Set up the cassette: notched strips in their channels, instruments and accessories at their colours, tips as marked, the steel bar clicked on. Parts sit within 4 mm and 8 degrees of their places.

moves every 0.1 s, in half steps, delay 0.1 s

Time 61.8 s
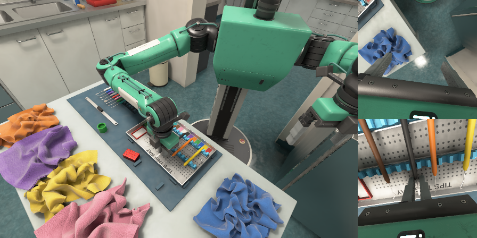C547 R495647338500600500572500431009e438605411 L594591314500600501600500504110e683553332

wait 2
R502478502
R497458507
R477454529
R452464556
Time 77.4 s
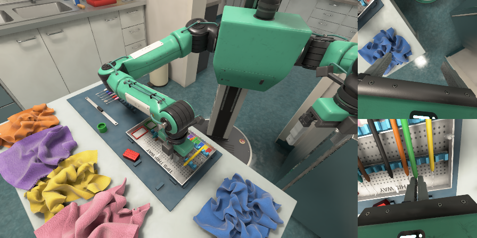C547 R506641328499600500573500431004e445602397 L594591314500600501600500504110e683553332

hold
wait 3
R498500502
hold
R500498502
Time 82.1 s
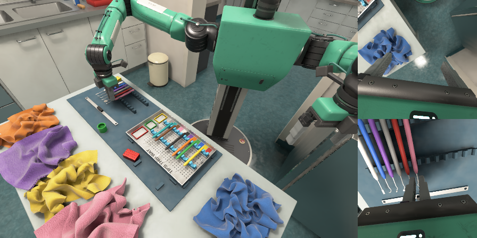C547 R430642407500600500573500431009e441564497 L593591314500600501600500504110e683553332

R502496502
hold
R502502500
R502510498
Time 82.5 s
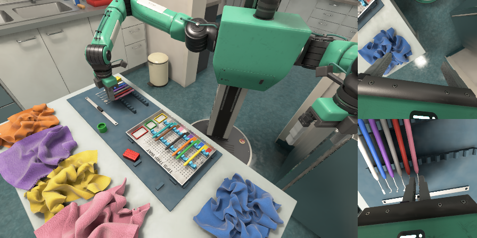C547 R430642407500600500573500431009e441564497 L593591314500600501600499504110e683553332

R502518498
R502522500
R502520502
R502514502
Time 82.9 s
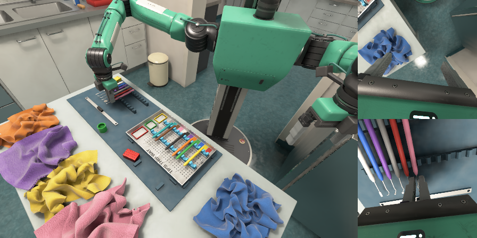C547 R430646407500600500573500431009e440564496 L593591314500600501600500504110e683553332

R502506502
R502500502
hold
R502496502500500500497
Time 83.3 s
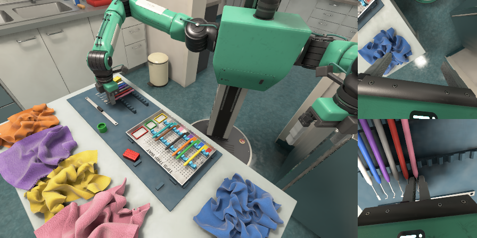C547 R430648407500600500573500431009e439565495 L593591314500600501600500504110e683553332

hold
hold
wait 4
R502494502
R502490502
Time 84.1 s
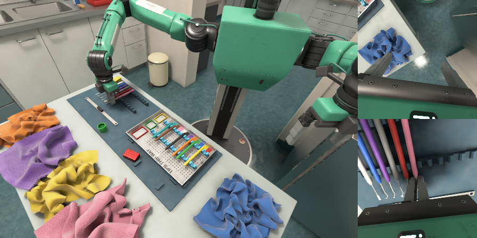C547 R430648407500600500573500431005e439565495 L593591314500600501600500504110e683553332

R502482502
R502476502
R502470502
R502466502
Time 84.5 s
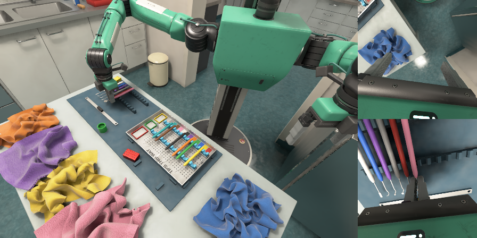C547 R430645407500600500573500431005e440564496 L593591314500600501600499504110e683553332

R503468504
R500474502
R500484502
hold
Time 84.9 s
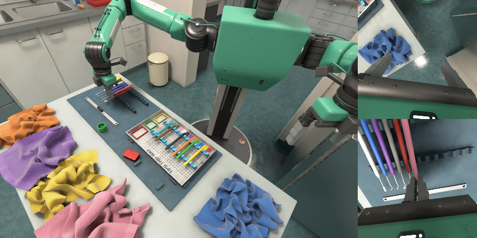C547 R430639407500600500573500431005e441563497 L594591314500600501600500504110e683553332

hold
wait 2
R504498499
hold
hold
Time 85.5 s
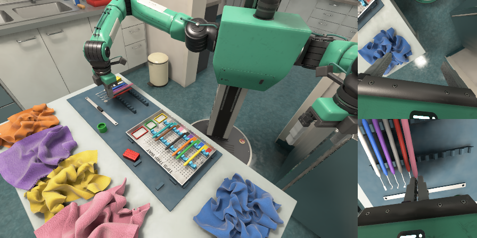C547 R430638407500600500573500431005e441563497 L593591314500600501600500504110e683553332

hold
R516498489
R531498471
R547498450
